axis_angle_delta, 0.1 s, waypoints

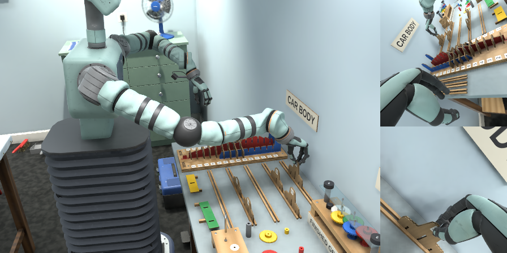R 690 -249 69, 4 0 -100, 100 7 4, 0, tips 13 33 104, 17 45 105, 4 46 105. L 408 192 137, 0 0 -100, -70 71 0, 30, tips 12 -18 105, 18 -60 106, 4 -61 105. Base. Camera 265 -1309 751, 5 90 -43, 100 -8 -5

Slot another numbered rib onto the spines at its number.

right position: -2.3 3.9 3.2; rotation: 0.20 0.61 0.77 0.5; gripper: 0.1; thumb: 0.1 1.1 -0.4; index: -0.1 -0.7 -0.3; middle: 0.0 -0.3 -0.2
left position: 0.0 0.0 0.0; rotation: 0.06 -0.13 -0.99 0.5; gripper: 3.0; thumb: 0.0 0.0 0.0; index: 0.0 0.0 0.0; middle: 0.0 0.0 0.0
base: 0.0 0.0 0.0
